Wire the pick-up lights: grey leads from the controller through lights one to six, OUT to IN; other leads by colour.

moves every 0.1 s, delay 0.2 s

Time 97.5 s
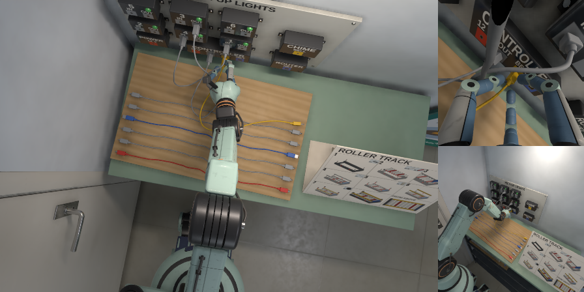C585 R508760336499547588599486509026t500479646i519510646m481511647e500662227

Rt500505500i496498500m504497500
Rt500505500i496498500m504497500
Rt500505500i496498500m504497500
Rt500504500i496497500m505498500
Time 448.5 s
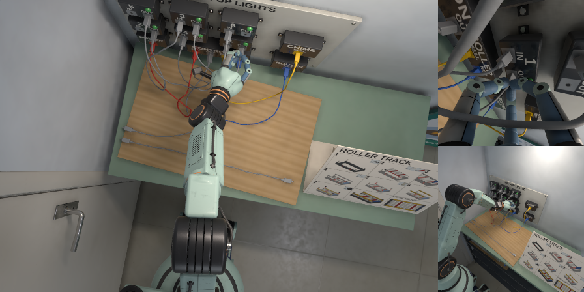C585 R519734337538540584562422509003t500488645i505503643m490507645e493653218

Rt500504498i498499499m505496497
R500500500t500505498i497498499m506495497
Rt500503499i499499500m504497498
hold
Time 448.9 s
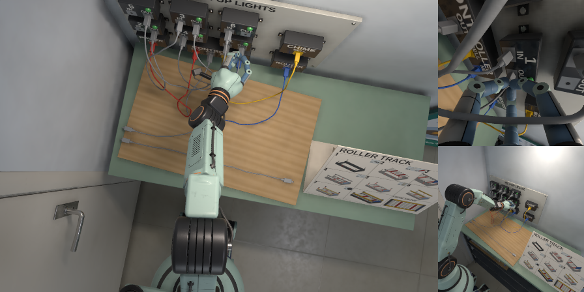C585 R519734336538539584562422508003t500488645i505503643m490507645e493652217

Rm504498498
R501500501t500499500i503502501m501499500
Rt500494501i509505502m495503501
R499499499t500491502i513508503m491505502
R497497495t500491501
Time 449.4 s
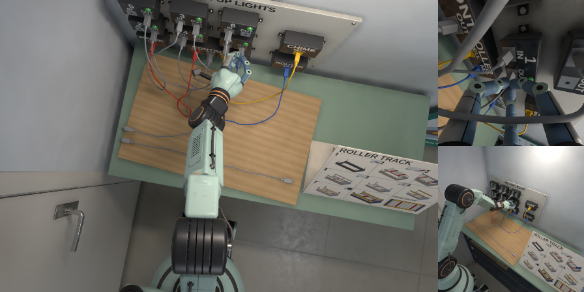C585 R519734336538539584562422508002t500489645i505503644m491505645e493652217

R494494487
R491492480
R490491475
R489492471
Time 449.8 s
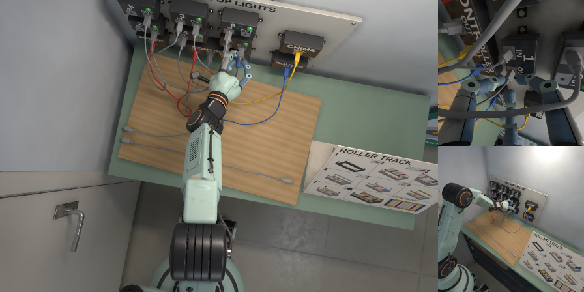C585 R518732333538539584562422508023t500480646i517510647m483510647e492650215

R487495467500495502500
R485498464499489504500
R484501460499485504500
R481502459499483505500
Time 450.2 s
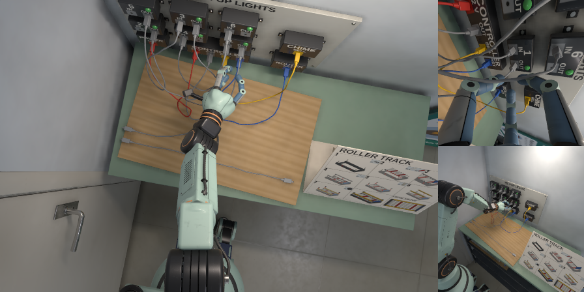C585 R511729319533539586563423511025t500479646i518511647m482510647e491643205

R479505461498482506500
R476507464498481505500
R474510469498481505500
R472512474497482505500
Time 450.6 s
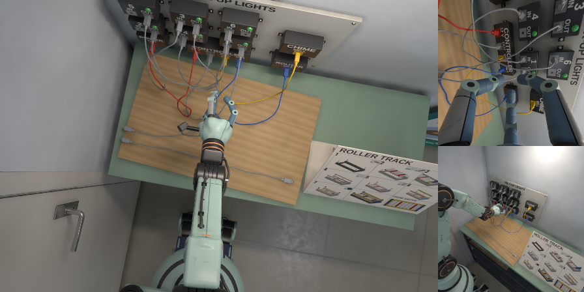C585 R502730302507542590563428529025t500479646i518511647m482510647e492637190

R470515478497482505500
R468517482497482505500
R466520486496481505500
R464522490495481504500
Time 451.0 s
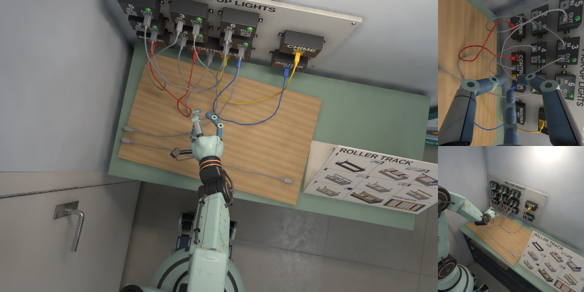C585 R488735290480545587558434548025t500479646i518511647m482510647e493635186

R463525495495481504500
R461527499496481504500
R459528500495481503500
R459528501495482503500
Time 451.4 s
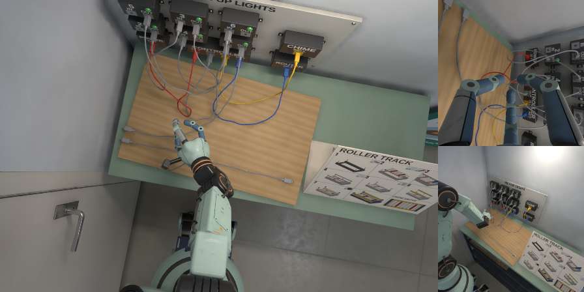C585 R471745286454548575546441566025t500479646i518511647m482510647e494638194

R459528501495482503500
R459528501495481502500
R459528501495481501500
R461528502495483501500
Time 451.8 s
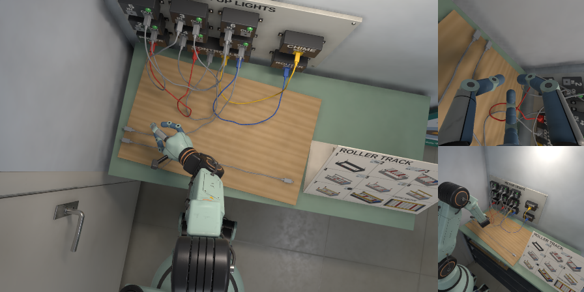C585 R453758285434551555528448581025t500479646i518511647m482510647e493646209

R467528503495485501500
R474526503496486500500
R481521504497489500500
R487516504497492500500
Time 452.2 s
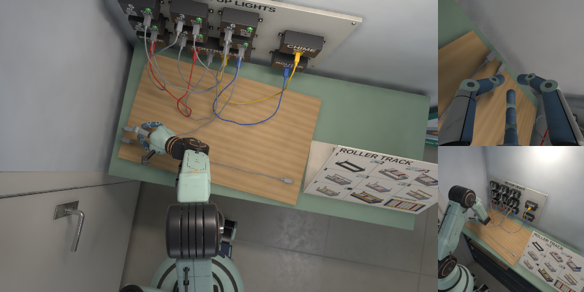C585 R437770285422554533507455589025t500479646i518511647m482510647e489657223

R494509502
R499503500500499500500
hold
hold
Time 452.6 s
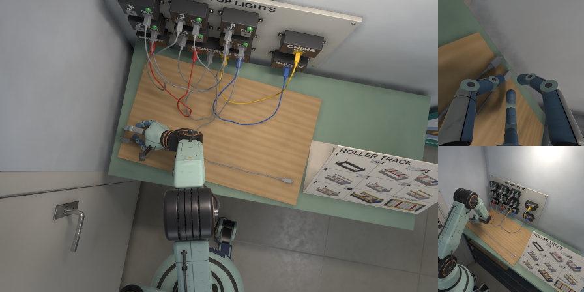C585 R432776286420555523498458591025t500479646i518511647m482510647e487665230

R493503503500499500500
R485507506
R484510506500499500500
R487511505
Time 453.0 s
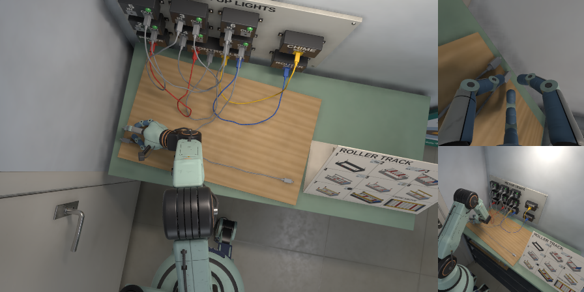C585 R431776286419554523497458591025t500479646i518511647m482510647e486665231

R493510503
R497508501
R499504500
hold
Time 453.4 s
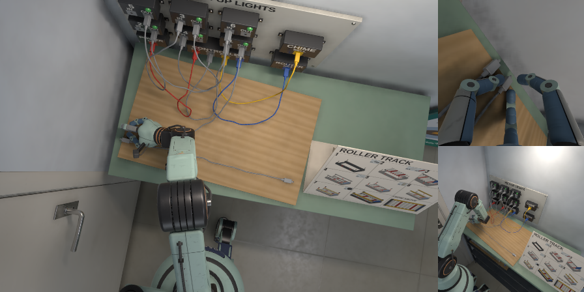C585 R425781288419554522496458591025t500479646i518511647m482510647e483670234

hold
Rt500500501
hold
hold
R499501500
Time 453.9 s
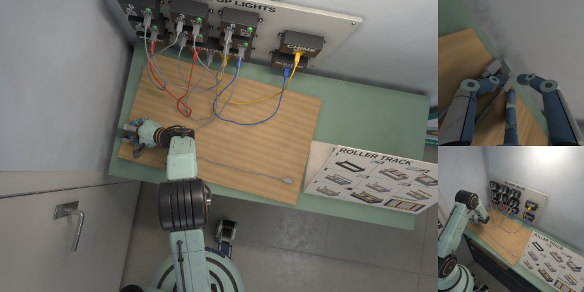C585 R425782288419554522497458591025t500479646i518511647m482510647e483670234

Rt500499501
Rt500498501
hold
R500501500
Rt500497501
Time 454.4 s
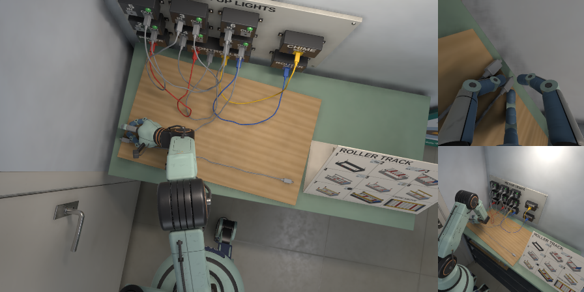C585 R425782288419554522497458591024t500481647i518511647m482510647e483670234

hold
Rt500504501i495497500m505497500
Rt500505500
Rt500505500m505497500
Rt500502499i499499499m502499499
Rt500507496i492495495m509494494
Rt500513493i485491490m517489489
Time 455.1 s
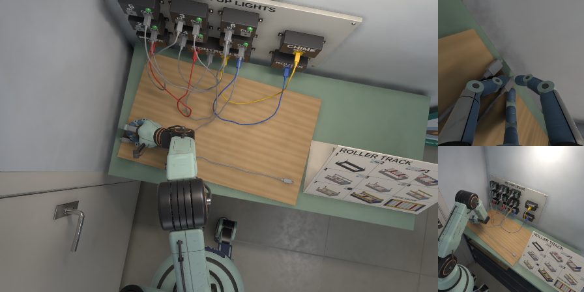C585 R425782288419554522497458591016t500484647i514508647m485509647e483670234

R500499500t500517491i481489487m521487486
R501496500i486492491m518486488
R502492499i492496495m516485488
R503488499i493497496m516484488
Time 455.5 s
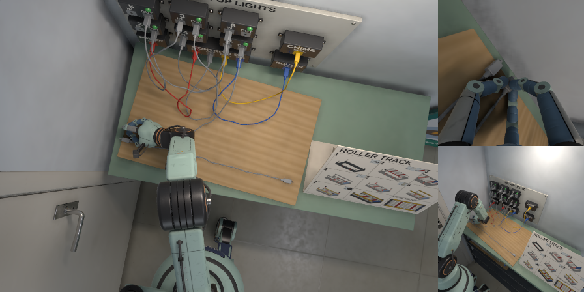C585 R425782288419554522497458591005t500486646i504502640m490510645e483670234

R504486499t500511495i499500500m509487493
R503491499m509486493
R501496500
Rm509485492
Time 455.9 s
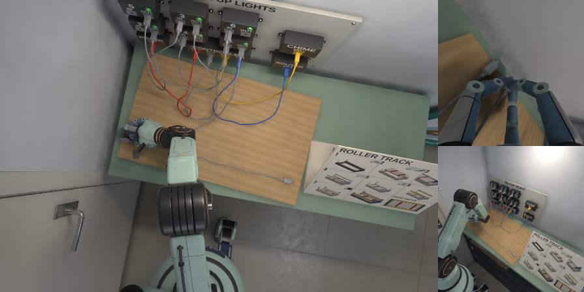C585 R426778288419554522497458591004t500486646i503501640m490510645e484667232

hold
R501499500t500512493i497499499m510484491
R505493499t500513493
R510486499499502501500m511483491
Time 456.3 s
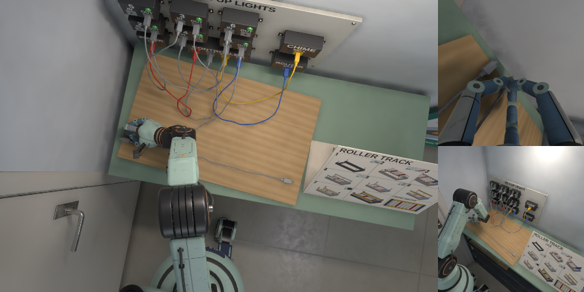C585 R427777288419554522497458591005t500486646i503502640m489509646e484666231

R510479501498507502500t500514493i497499498m512483490
R507472505498512502500
R504468507497515503500m513482489
R502465509497516503500t500515492i497499498
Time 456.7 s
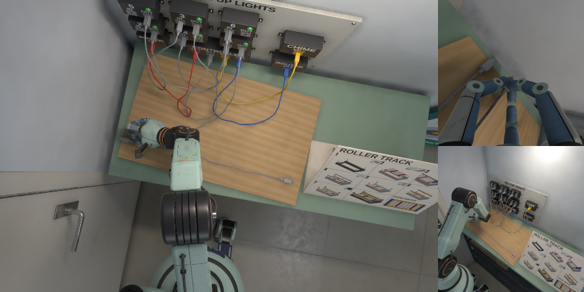C585 R430771288420554525502459591004t500486646i502501640m488508646e486662228

R502464510497517503500m513482488
R502464510498517504500m514481488
R502460511498517504500t500516491i497498498m514481487
R503457513498517504500
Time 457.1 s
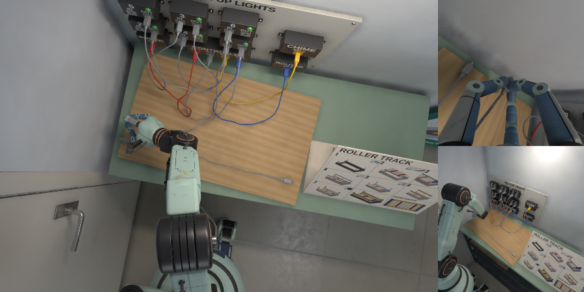C585 R431758292424552540522463590004t500486646i502501640m488508646e486652217

R503458515498517504500t500517491i496498498m515480487
R503464516499517504500
R503470517499518504500
R503477516499518504500
